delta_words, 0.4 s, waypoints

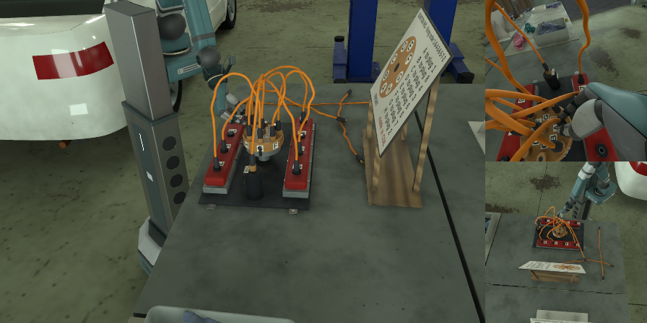R -43 656 1250, 74 66 -13, -49 40 -77, 4, tips 7 32 125, 16 56 126, 7 45 63. Base. Camera 1660, -4 55 84, 100 7 0

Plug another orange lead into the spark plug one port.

R down 5 tipaway 0 close 4t511532488i506472486m500500500 B500500500
